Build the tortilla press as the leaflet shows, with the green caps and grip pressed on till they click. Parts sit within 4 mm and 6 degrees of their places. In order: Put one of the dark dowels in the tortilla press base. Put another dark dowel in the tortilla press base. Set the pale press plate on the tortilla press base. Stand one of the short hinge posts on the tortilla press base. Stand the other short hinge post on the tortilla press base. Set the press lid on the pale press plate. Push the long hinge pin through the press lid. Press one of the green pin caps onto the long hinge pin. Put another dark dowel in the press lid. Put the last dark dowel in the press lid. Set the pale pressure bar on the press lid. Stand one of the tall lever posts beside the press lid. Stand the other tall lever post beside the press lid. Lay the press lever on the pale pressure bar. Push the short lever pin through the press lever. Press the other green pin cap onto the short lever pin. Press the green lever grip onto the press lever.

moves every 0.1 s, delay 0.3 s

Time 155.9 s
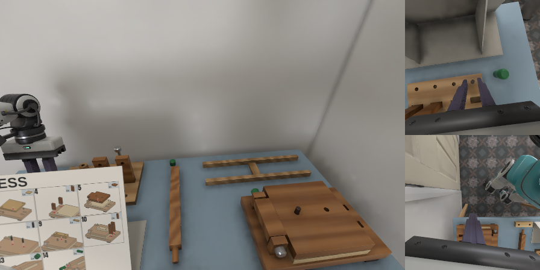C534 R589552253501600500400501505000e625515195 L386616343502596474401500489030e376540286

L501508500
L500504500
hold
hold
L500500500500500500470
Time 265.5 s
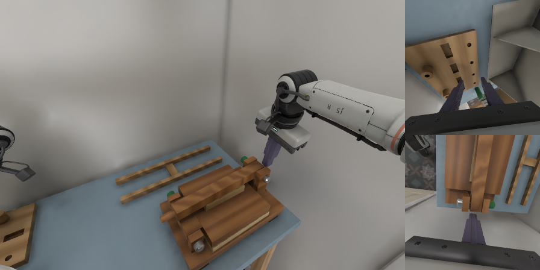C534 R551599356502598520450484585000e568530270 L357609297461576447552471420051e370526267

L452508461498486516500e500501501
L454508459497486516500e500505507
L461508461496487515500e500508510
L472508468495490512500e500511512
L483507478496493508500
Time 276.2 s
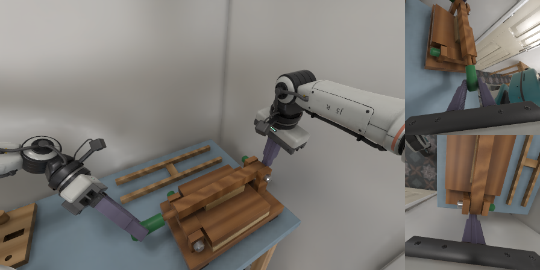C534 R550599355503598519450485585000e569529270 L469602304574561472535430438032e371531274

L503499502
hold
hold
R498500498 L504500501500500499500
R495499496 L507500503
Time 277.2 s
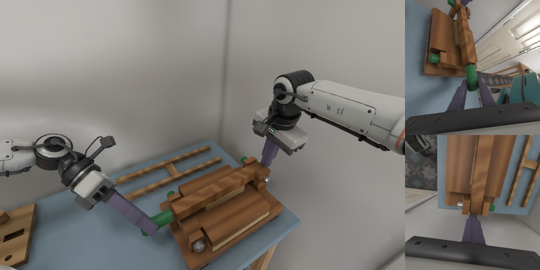C534 R549599354503598520450484585000e569529269 L474602307574561472535429438032e372533279

R489501496499499502500 L506499506
R487502495498498503500 L507498506502498498500
R484502494 L509498507
hold
hold
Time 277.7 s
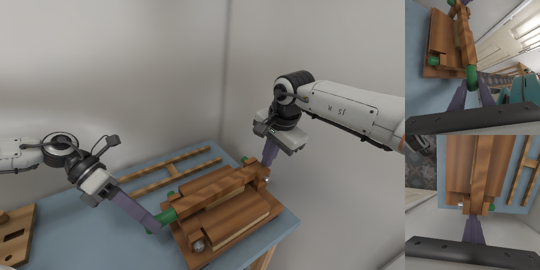C534 R550598354503598520450484585000e570528269 L476602308574561471534429439031e373534281

hold
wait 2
R487502495 L506499505501498498500
R491502497498499503500 L503499503
R495502499499499502500 L500499502501499499500
R499501501499500501500 L498500501
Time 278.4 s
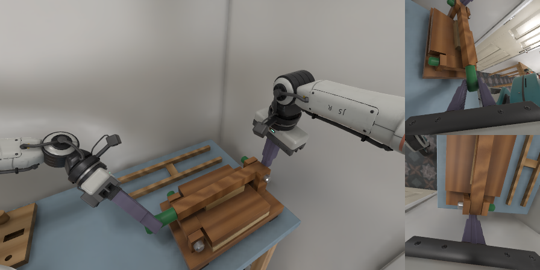C534 R550598354504598521450484585000e570528269 L476602308574561471534429438031e373535281

R502500502 L498501501
R504500502 L498501502
R503500501
L499500501499500501510
L499500500499499501507
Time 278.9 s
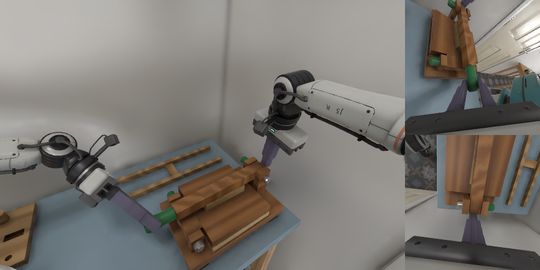C534 R550599355503598519450484585000e569529270 L475602308575560472534429438031e373534280

hold
hold
hold
L500500500500500500500
hold
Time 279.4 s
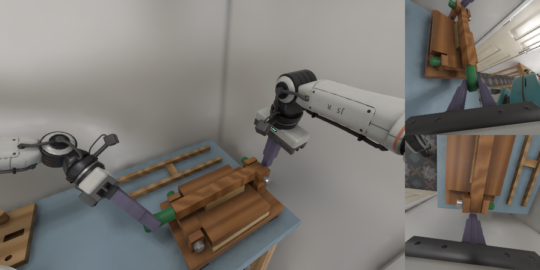C534 R550599355502598519450484585000e569529270 L475602309575560472534429438033e373534280

hold
R502490499 L489491504
R503478498500500500540 L479481508500499501521
R502469498501500500540 L484477508501496503500
R500464499500500500540 L494477504501493505500
R500460500500500500540 L499467499500495504500
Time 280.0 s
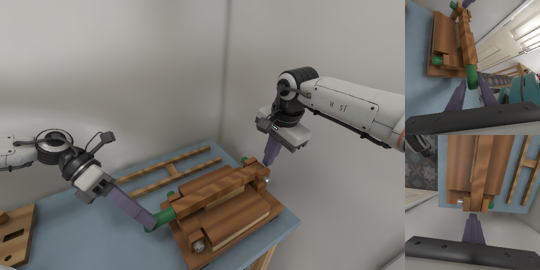C534 R551596355502598519450484585000e569528269 L472599310575560472535429439038e373533279

R499460500500500500540 L500457496500499501500e497499487
R500468500500500500540 L501460497500504497500
R500478500500500500524 L501470501499506495500
R500488500 L501483502498505496500
R500495500 L501492501499503497500
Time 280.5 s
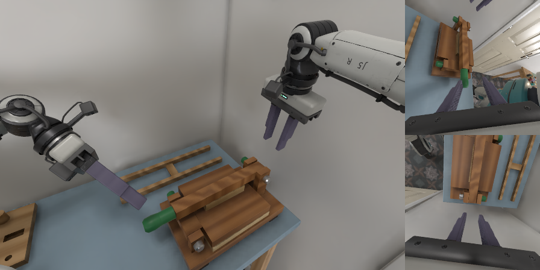C534 R551575355502598520450484585047e566520268 L469581310573565477542432440059e370529270

hold
hold
hold
R500500500
hold
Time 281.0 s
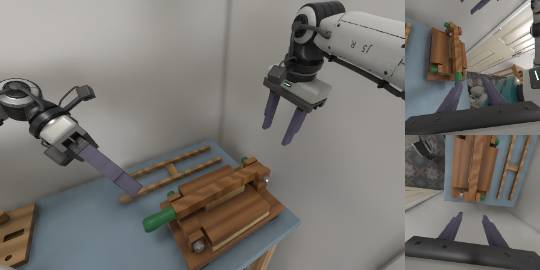C534 R551571354502598520450484585060e563517268 L469574311575560472534429439059e371531272

hold
hold
hold
hold
hold
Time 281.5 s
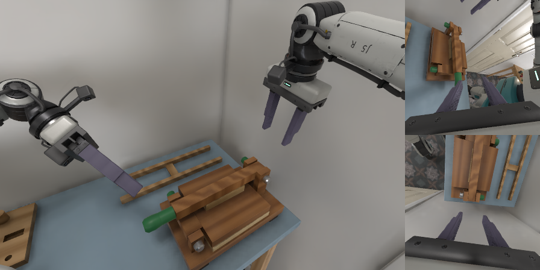C534 R551571354502598520450484585060e563517268 L469574311575560472534429439059e371531272

hold
hold
hold
hold
hold
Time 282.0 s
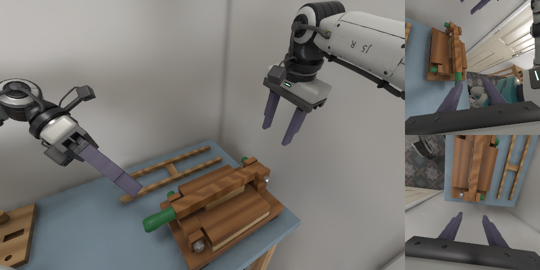C534 R551571354502598520450484585060e563517268 L469574311575560472534429439059e371531272

done
